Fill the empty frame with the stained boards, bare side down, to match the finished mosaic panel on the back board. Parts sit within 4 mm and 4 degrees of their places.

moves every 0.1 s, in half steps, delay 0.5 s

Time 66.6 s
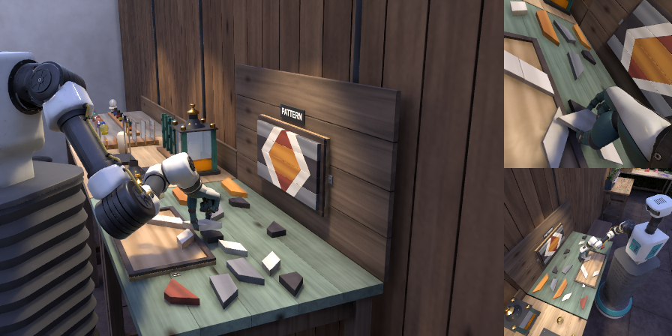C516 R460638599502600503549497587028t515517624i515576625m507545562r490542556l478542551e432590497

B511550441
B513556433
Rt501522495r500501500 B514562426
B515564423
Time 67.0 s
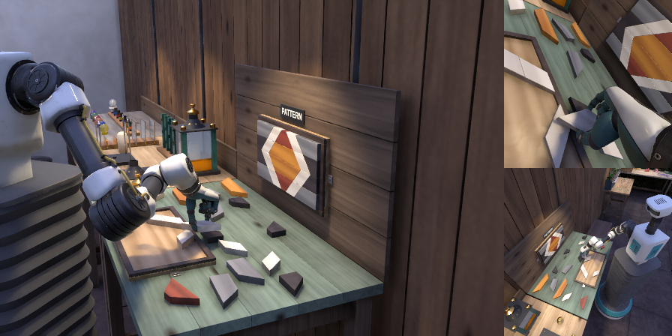C516 R458638595501600503553497585028t515517624i515576625m507545562r490542556l478542551e421591496

B515565422
B515563423
B514560427
B513556432
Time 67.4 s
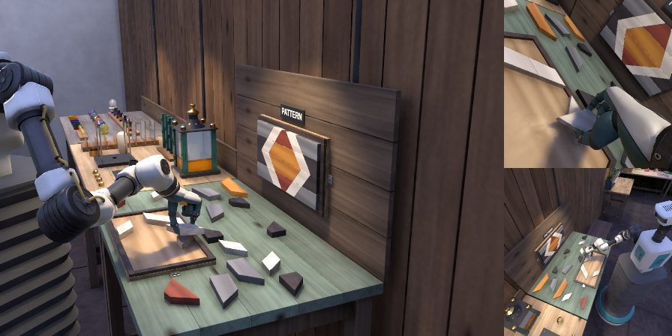C516 R445638588502600502567497574028t515517624i515576625m507545562r490542556l478542551e390591496

B510549441
B508541451
B506532462
B504521474
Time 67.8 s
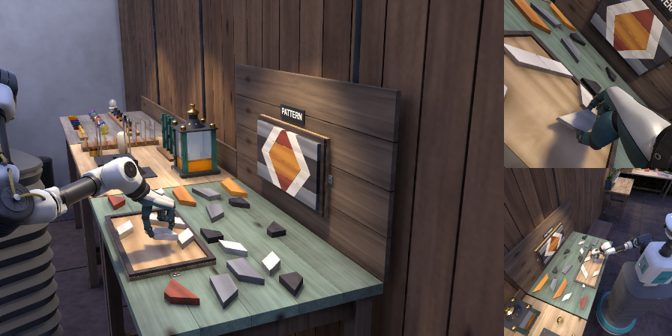C516 R429638581503600502582497557028t515517624i515576625m507545562r490543556l478542551e355590503

B502510488
hold
hold
hold
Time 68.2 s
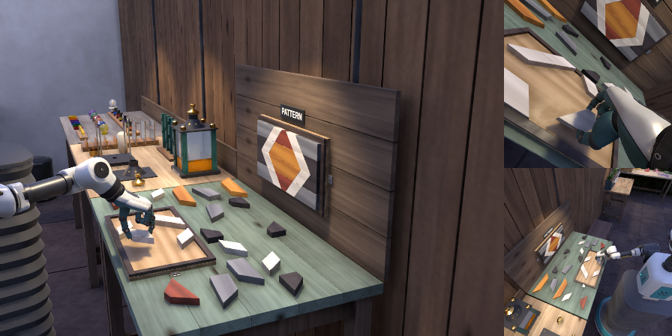C516 R416638578503600501591497542028t515517624i515576625m507545562r490543556l478542551e333589512

hold
hold
hold
hold
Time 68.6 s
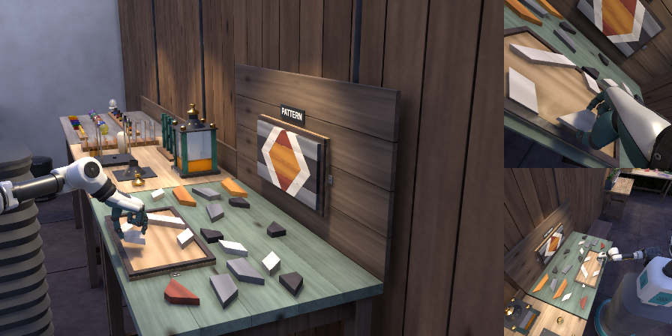C516 R414638578503600501592497539028t515517624i515576625m507545562r490543556l478542551e330590514

hold
R500506503500498500500
R499512506498498501500
R500512507498498501500
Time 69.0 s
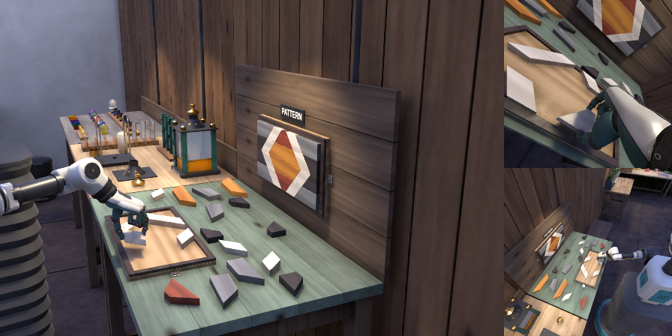C516 R414638578503600501592497539028t515517624i515576625m507545562r490543556l478542551e329590514

R500510507
R500510503
R500512503
R501512502
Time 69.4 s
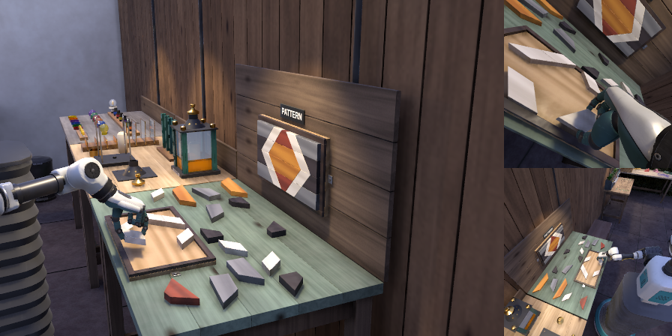C516 R414639578503600501592497540028t515517624i515576625m507545562r490543556l478542551e329592516

R502510503
R502510503
R501512504
R500510503
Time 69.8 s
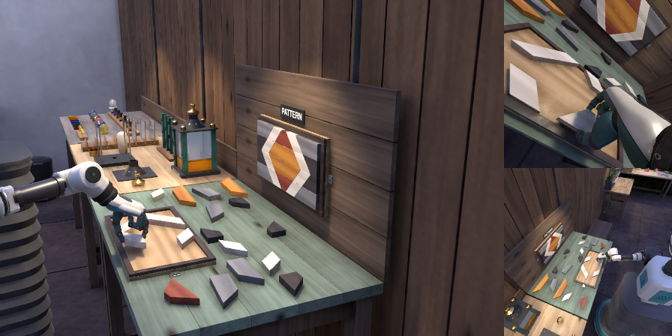C516 R414641578502600500591498541028t515517624i515576625m507545562r490543556l478542551e327594518

R498508501
hold
R498500501
hold
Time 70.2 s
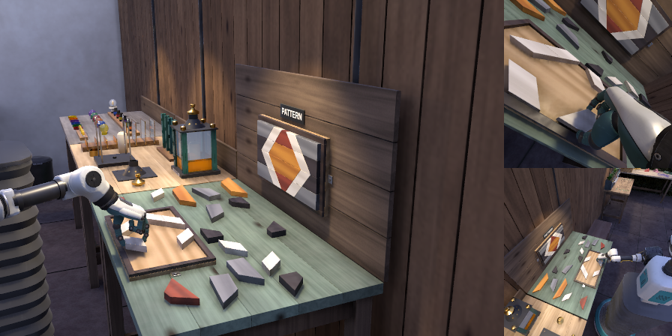C516 R414644578502600501591498541028t515517624i515576625m507545562r490543556l478542551e326596521

hold
Rt500522495
hold
hold
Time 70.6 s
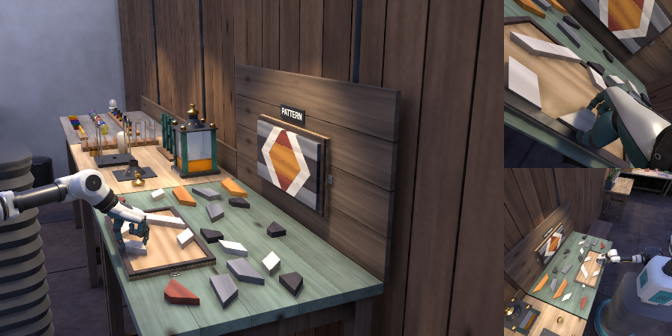C516 R414646578502600501591498541028t515518624i515576625m507545562r490543556l478542551e325597521

R502500503
hold
hold
R501500502
hold
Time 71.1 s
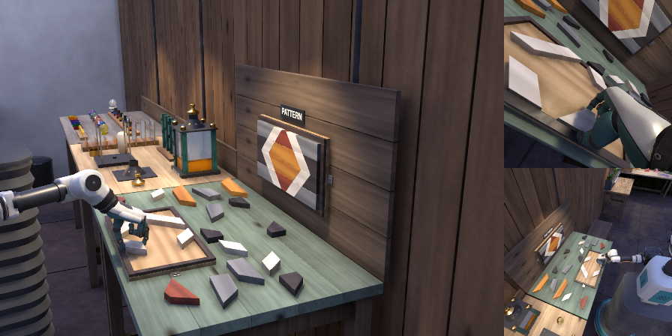C516 R414646578502600501591498541028t514518624i515576625m507545562r490543556l478542551e325597521

hold
R500500503502502499500
R500500503502504499500
hold
R500500503500502500500
hold
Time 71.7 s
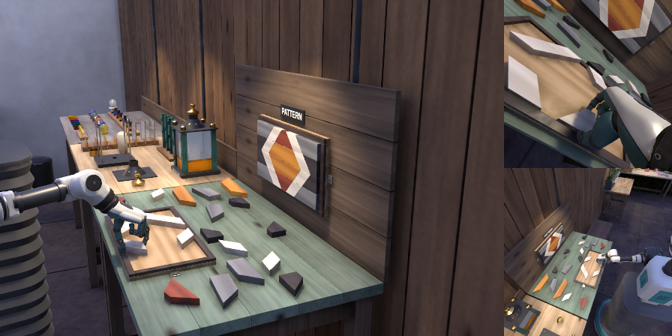C516 R414646578502600501591498540028t514517624i515576625m507545562r490543556l478542551e326597521

hold
Rt502517497i502484497
Rt501506499i501494499
R500498503t500499500i500501500
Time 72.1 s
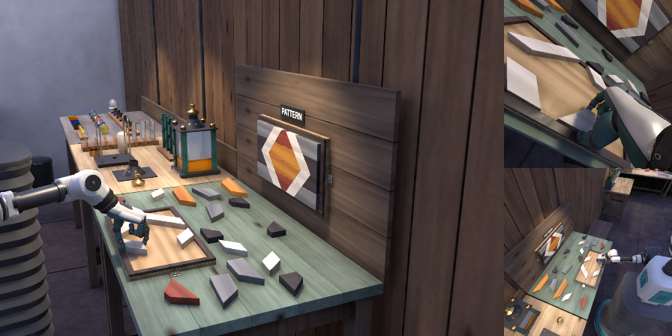C516 R414646578502600501592497539028t514517624i515576625m507545562r490543556l478542551e325597521

R500496503t500497500i500503500
R501484502t500495500i500504500
R505472496t501490500i500509500m500499505r500498503l500498504
R517468483500498500500t501492500i500507500m500498507r500497504l500499503
R531474468500496500500t501496500i500504500m500499508r500500505l501498506
R548484451500494500500m500500506r500500503l501500503
R559494435500492500500m500500504r500500502l500500503
R567498425500490500500m500500503r500500502l500500502
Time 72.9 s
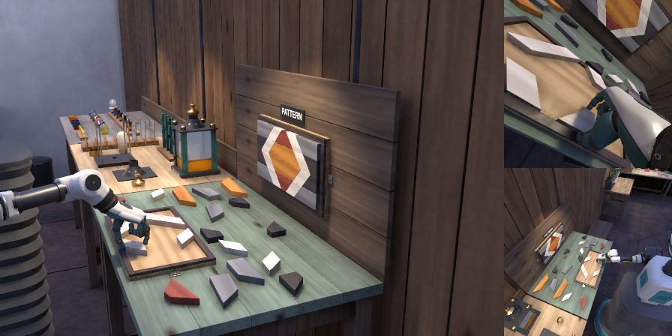C516 R414644578502600501592497539035t514513624i515581625m507545563r490543556l478542551e327595519

R568498419500488500500r500500502
R568498417500488500500r500500502
R564498414500490500500r500500502l501500501
R560496415500490500500
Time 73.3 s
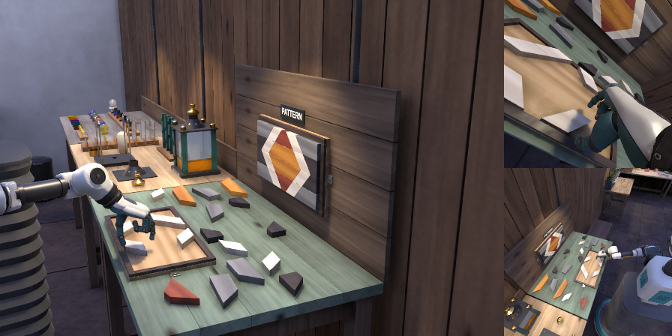C516 R421640570502600501591497541043t515507624i515586625m507543572r490541562l478540556e339577506

R552496418499490498500
R546496423499490498500r500499501l500499501
R542496421500490500500
R537498422500490500500
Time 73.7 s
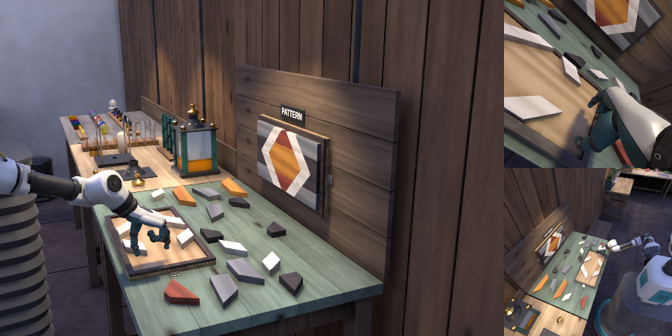C516 R435641554502600502587498548042t515508624i515586625m507543574r490541564l478540558e352558501

R533504422500488500500
R526510430500488500500
R519516447500490500500
R508518467500492500500
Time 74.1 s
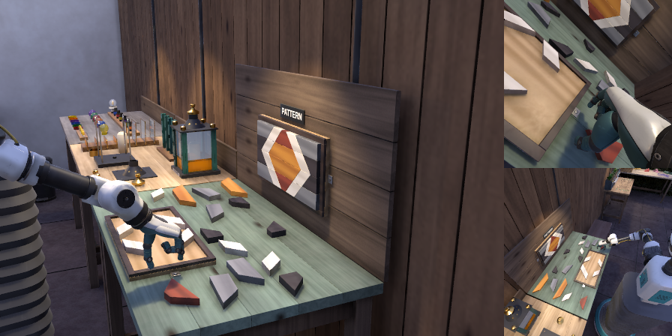C516 R445641537502600502584497554042t515508624i515586625m507543574r490541565l479539559e357554502

R502512486
hold
hold
hold
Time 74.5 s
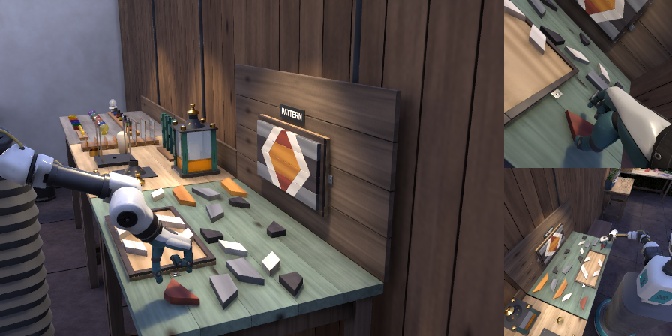C516 R452642521502600503580497560042t515508624i515586625m507543574r490540566l478539560e360563508

hold
hold
R496494501
R494492502
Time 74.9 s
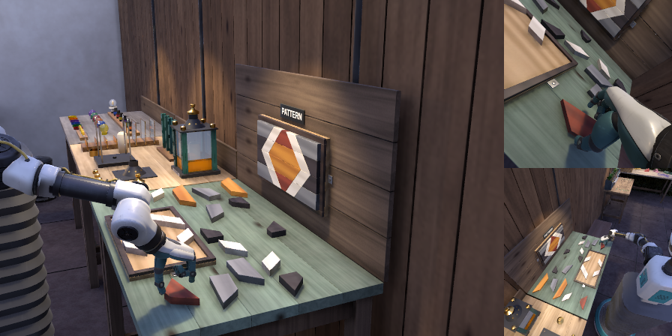C516 R454645518502600503578497562042t515508624i515586625m507543574r490540566l478539560e361567510

hold
hold
hold
R497512502t500506500i500494500
R498526504497502500500
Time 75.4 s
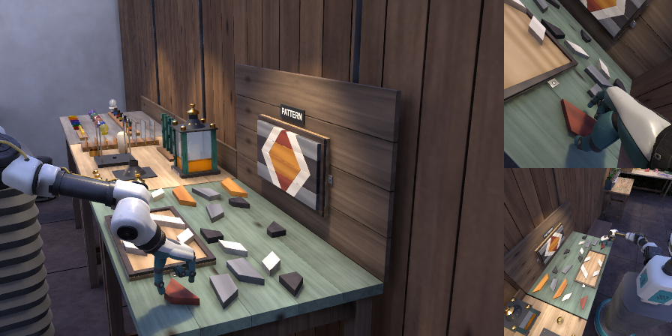C516 R453645518502600503578497562042t515508624i515586625m507543574r490540566l478539560e361566510

R498524504i500494500
R498510504t500504500i500495500
Rt500504500i500495500
Ri500495500
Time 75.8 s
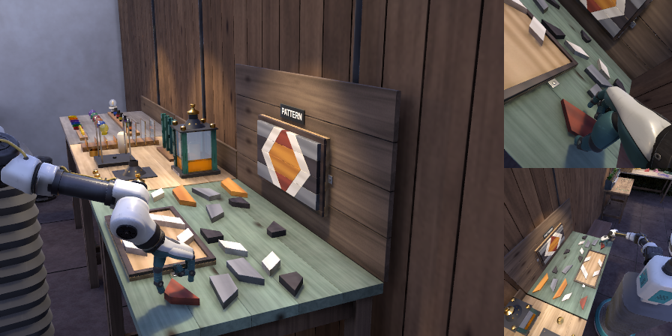C516 R453645518502600503578497562041t515509624i515585625m507543574r490540566l478539560e361566510

Rt500499500i500500501
Rt501507499i501493499m500500499r500500499l501500499
Rt501516498i502485497m500500497r500500497l501500497
Rt502522496i503479495
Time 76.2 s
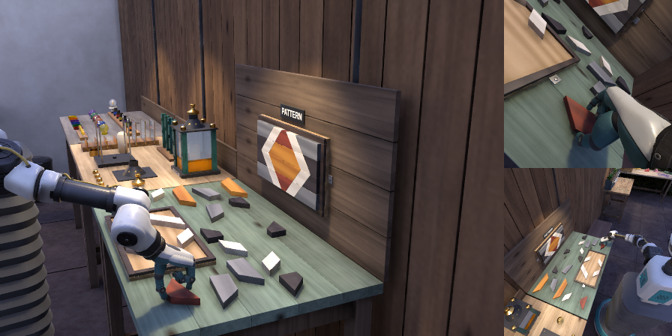C516 R453649518502600502579497561031t515515624i515578625m507543574r490540566l478539560e361570512

R498488501i502481496m500500497r500500497l501500497
R498478501t502523496i502479495m500500497r500500497l501501497
R498464501m500500497
R498454504m500500497r500500497l500500498
R494450509m500500497l500500498
R493454517m500500497r500501497l500500498
